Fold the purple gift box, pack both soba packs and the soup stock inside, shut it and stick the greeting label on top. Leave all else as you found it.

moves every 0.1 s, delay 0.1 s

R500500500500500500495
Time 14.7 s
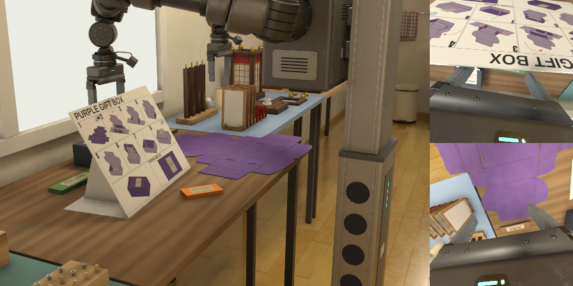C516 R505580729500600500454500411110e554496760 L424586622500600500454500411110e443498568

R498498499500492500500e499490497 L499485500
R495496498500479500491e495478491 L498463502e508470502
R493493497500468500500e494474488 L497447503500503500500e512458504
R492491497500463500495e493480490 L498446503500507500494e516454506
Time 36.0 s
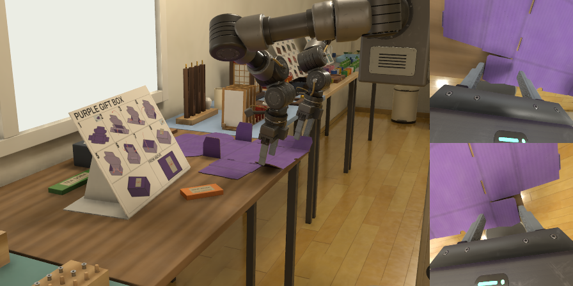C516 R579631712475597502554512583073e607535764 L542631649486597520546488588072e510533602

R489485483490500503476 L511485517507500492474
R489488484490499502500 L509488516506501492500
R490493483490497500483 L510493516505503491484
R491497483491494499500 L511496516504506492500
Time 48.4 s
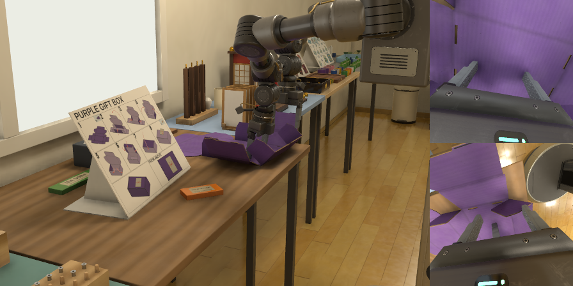C516 R562621714496600492586500449079e602527760 L536640688484598509550500586098e528535637

R476503516500500500489
R478506514
R480509512500500500494
R484510510
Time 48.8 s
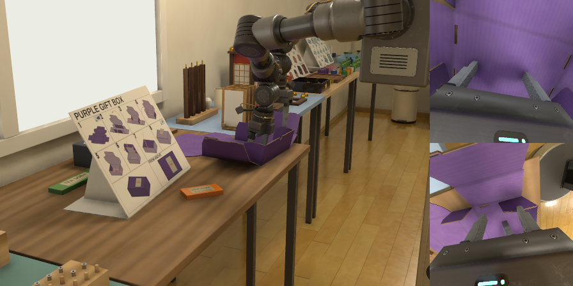C516 R554621718496600492586499449060e600526758 L536640688484598509550500586098e528535637

R486507509500500501505
R484491511
R477476515501500501530
R467478521
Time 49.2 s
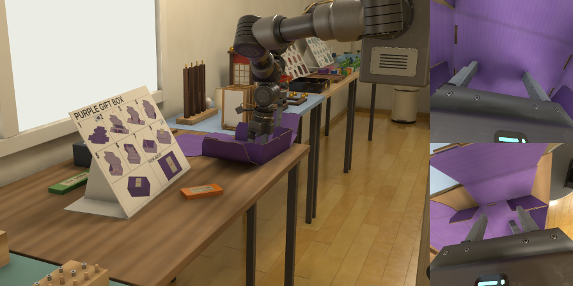C516 R549621722496600492586500449071e598527757 L536640688484598509550500586098e528535637

R460495524500500500532
R459513526
R463524524
R476537516
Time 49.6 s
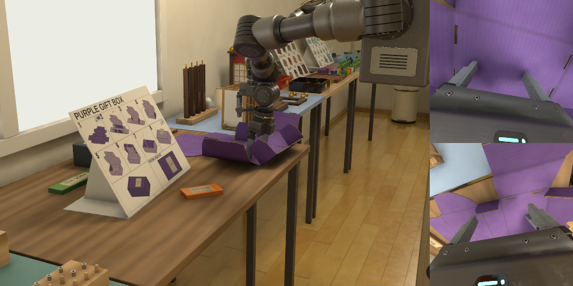C516 R535619730496600492586500449110e592524751 L536640688484598509550500586098e528535637

R489544507
R500535500
R505517497e501506501
R508497495
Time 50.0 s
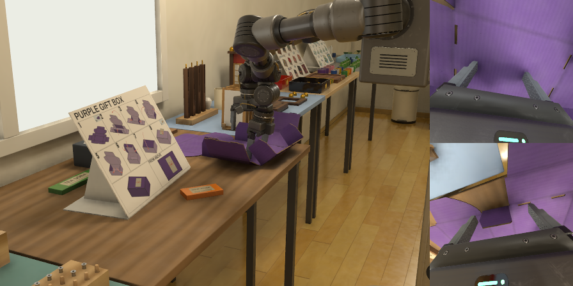C516 R531632732496600492586500449110e588534742 L536640688485598509550500586098e528535637

R511487493
R513481492499500498500
R516480490498500496500
R519480488496500494500
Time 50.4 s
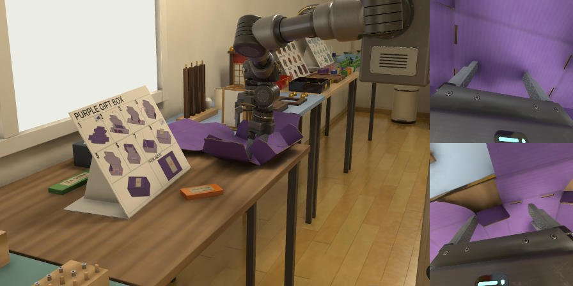C516 R535626730496600492586500449110e591530747 L536640688485598509550500586098e528535637

R523482486495500492500
R524486485494500491500
R526489485494500490500
R526494484494500490500
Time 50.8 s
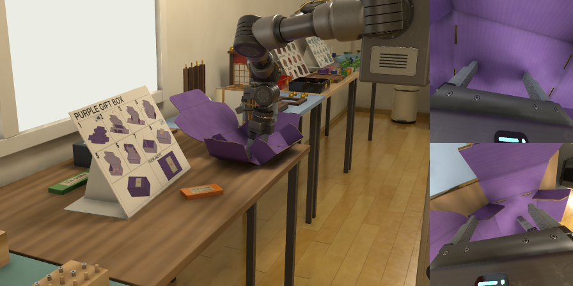C516 R543619725504599487585490449110e593525751 L536640688485598509550500586098e528535637

R526498484494500489500
R525501485494500491500
R523504486495500493500
R520506488
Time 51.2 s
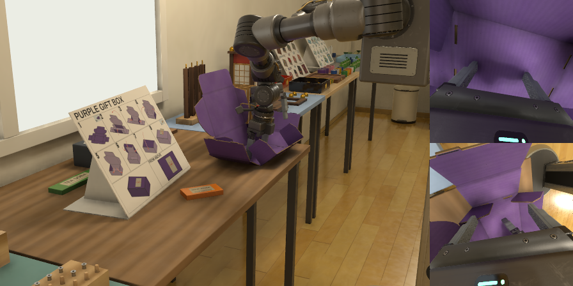C516 R553617719514597481584478450110e594525752 L536640688485598509550500586098e528535637

R516508491500499499500
R510510495504500505500
R504511498506500509500e510501510
R499509501504500507500e506500506
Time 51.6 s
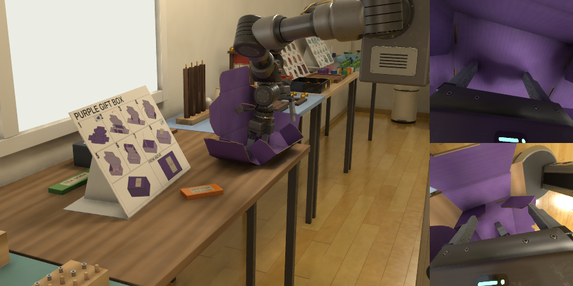C516 R558620716511598483584482450110e597527756 L536640688485598509550500586098e528535637

R496505503
R493503504499500498500
R492504505499500498487
R492505505
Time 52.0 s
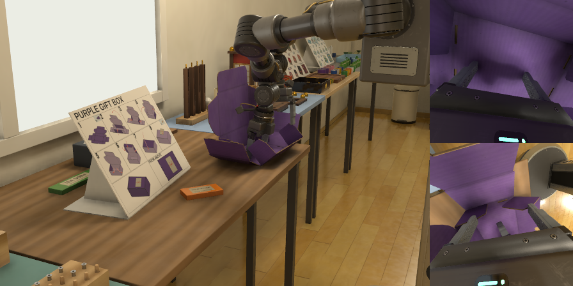C516 R557620717507599486585487449109e598527757 L536640688484598509550500586098e528535637

R492506505499500499482
R492507506500500501500
R493507505501500502489
R493508505502500502500
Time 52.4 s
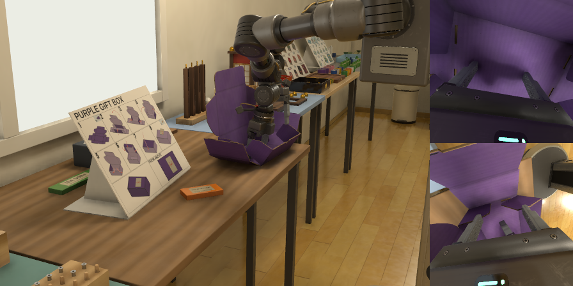C516 R555621718506599486585487449079e597527756 L536640688484598509550500586098e528535637

R493507505502500502490
R493508505502500503500
R494507504502500504492
R495508503
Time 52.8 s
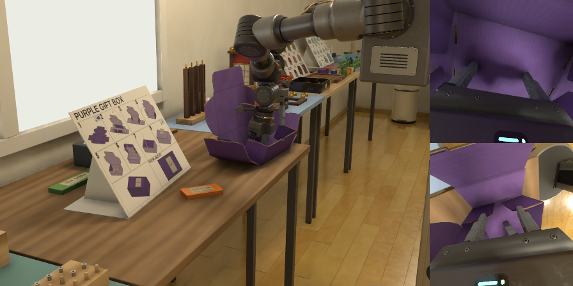C516 R553621719502599488586492449058e598527756 L536640688484598509550500586098e528535637

R497509503501500501493
R497511502
R497511502501500501489
R498513502501500501500
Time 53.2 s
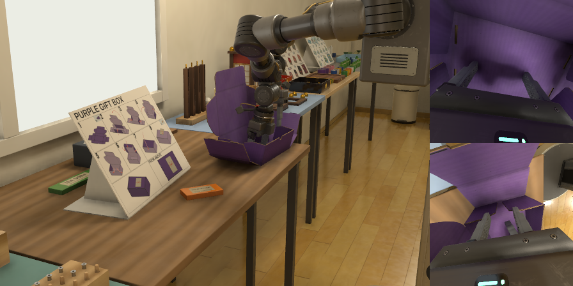C516 R552623720500599490586495449042e598527756 L536640688484598509550500586098e528535637

R498512502501500502488
R498513502501500502500
R498511502502500503490
hold
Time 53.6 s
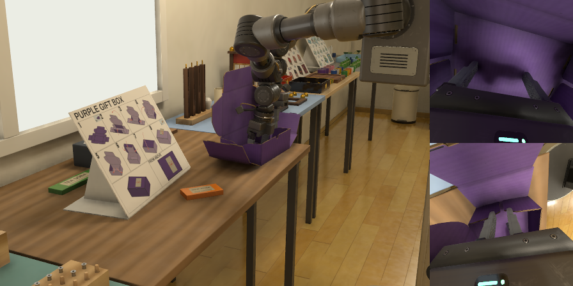C516 R551624720496600492586499449018e598529757 L536640688484598509550500586098e528535637

R500509501
R501508501499500499495
hold
hold
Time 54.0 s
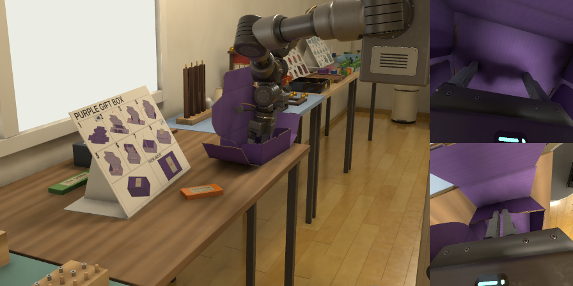C516 R551625720494600493586501449007e599529757 L536640688484598509550500586098e528535637

R500507500
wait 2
L499491499500500500497
L498470498500500500474
L494451494500500500500
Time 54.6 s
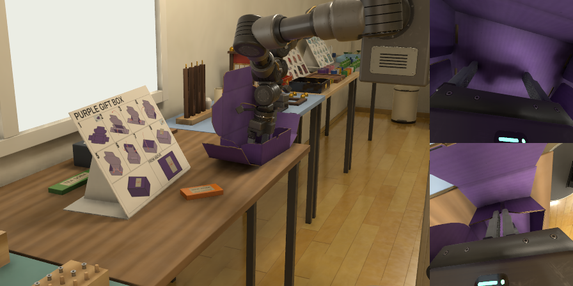C516 R551625720495600492586501449007e599529757 L536638688484598509551500586098e528535637

L492445487500500500460e484455486
L488449479500500500468
L483455473500500500464
L478468464
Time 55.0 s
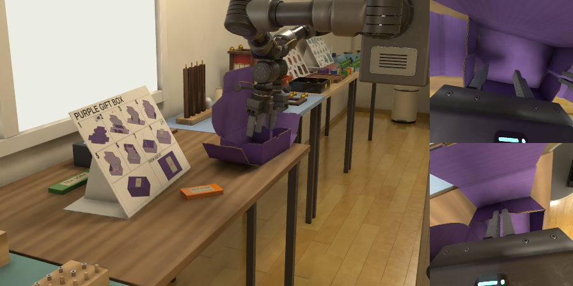C516 R551625720495600492586501449007e599529757 L533618682484598510551500586045e522520631

L473480457500500500475
L470488451500500501500
L469489451500500502483
L470492451e484487450
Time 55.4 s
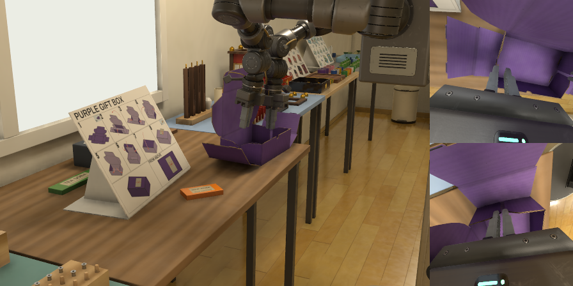C516 R551625720495600492586501449007e599529757 L523610666483598510551500586006e513511615

L470495451499500502500
L469499451497500502500
L469504451496500503500
L471513454495500503500
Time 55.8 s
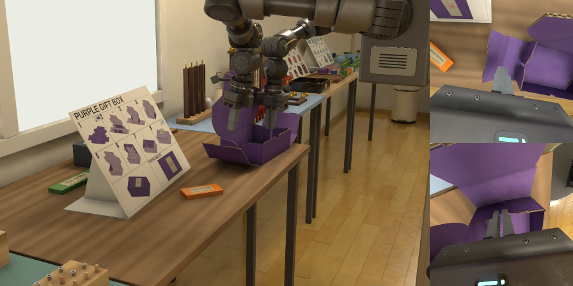C516 R551625720495600492586501449007e599529757 L512608647480598508551503586000e508507595

L475523460495500502500
L484538477e497525490
L494545494e499530504
L507530514502500499500e500521515
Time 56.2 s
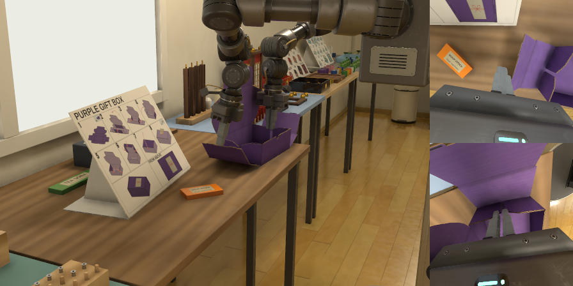C516 R551625720495600492586501449007e599529758 L505618633478598503551508586000e507512584

L516505527504500498500
R501506501500500499500 L521487535506500498500
L522484535506500497500
L520487533509500494500
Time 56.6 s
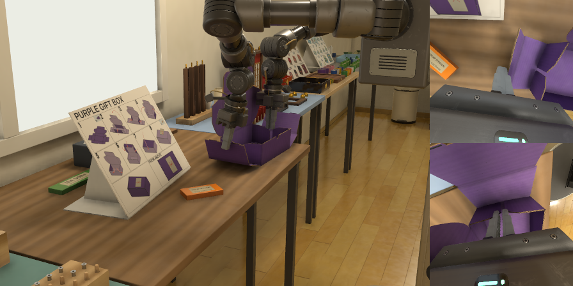C516 R551625720495600492586500449007e599530758 L510620643480598509551503586000e507517590

L517490530513500491510
L515492525515500490509
L513494523516500490528
L512498520516500490500
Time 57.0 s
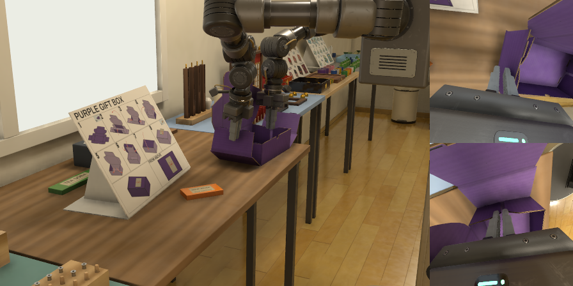C516 R551625720495600492586500449007e599530757 L516616654490596524550484585010e507517588

L511503518516500490538
L509509516516500490500e501524474
L509512516514501491529
L510512518511501493500
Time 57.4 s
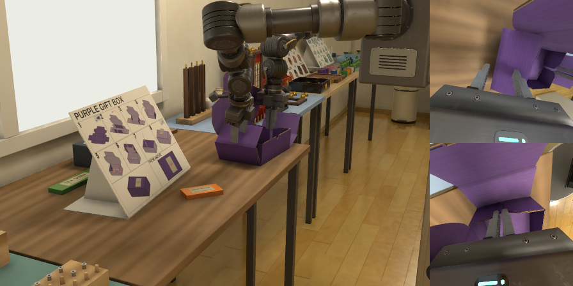C516 R551625720495600492586500449007e599530757 L521617661501590544546461579057e506524578

L513511523508500495500
L514508524503500499500
L513506523497500502495
L510509517490500506500
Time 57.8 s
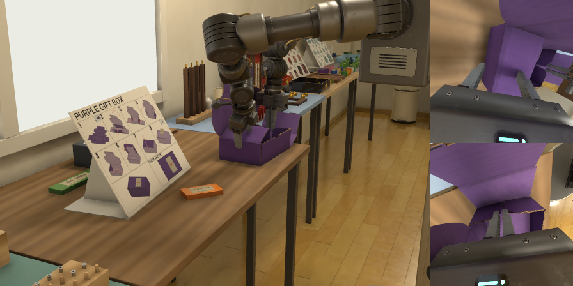C516 R551625720495600492586500449007e599529757 L525620668506586551545452575070e507531578

L507512512485500509497
L503515506483500511500
L500515502483500511503
L498516499483500510500e514492553
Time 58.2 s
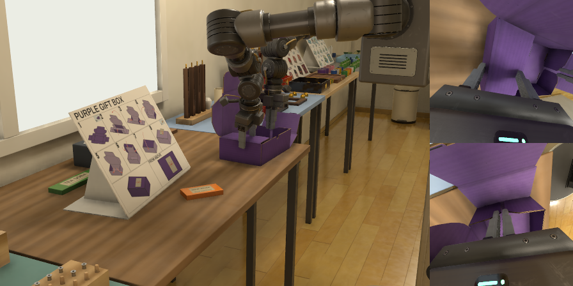C516 R551625720495600492586500449007e599529757 L528624673496593535549471582068e508529596

L497516497483500510493
L496515496485500509500
L496515495487500508482
L495515494490499506500
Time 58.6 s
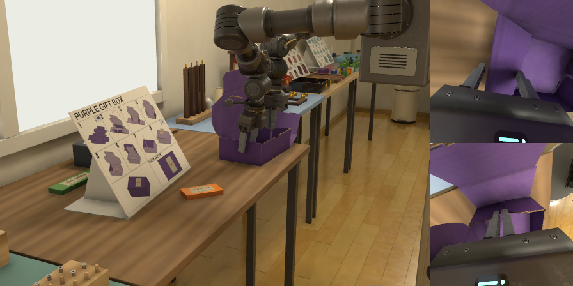C516 R551625720495600492586500449007e599529757 L527630672485598516551494586060e513527614

L495516494493500505487
L496515496496500503500
L498513497499500501490
L498508497501500499492
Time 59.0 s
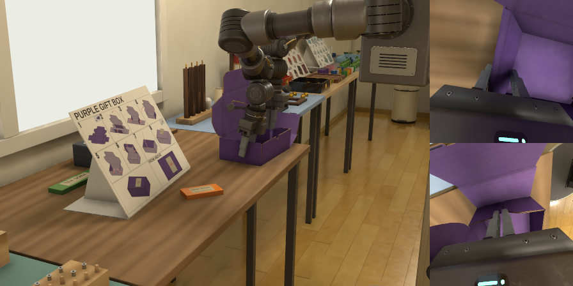C516 R551625720495600492586500449007e599529757 L525635669480598508551504586035e517530621

L499504499503500498490
L498501499502500498492
L497498498501500499484
L496498496
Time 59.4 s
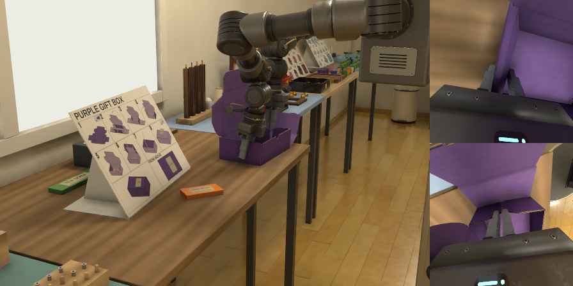C516 R551625720495600492586500449007e599529757 L525636669482598511551500586027e516532618

L496498495
L496499495
hold
hold
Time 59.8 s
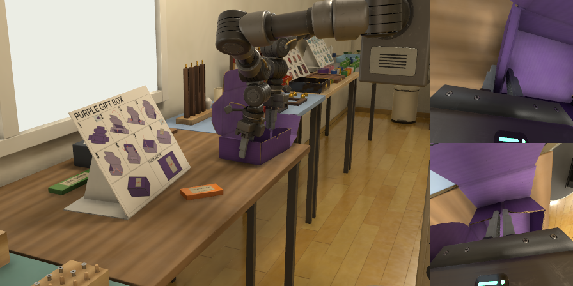C516 R551625720495600492586500449007e599529757 L525635668482598511551499586021e515531616

L498501498499500501490
L498500499499500501490
L499500500499500500492
hold
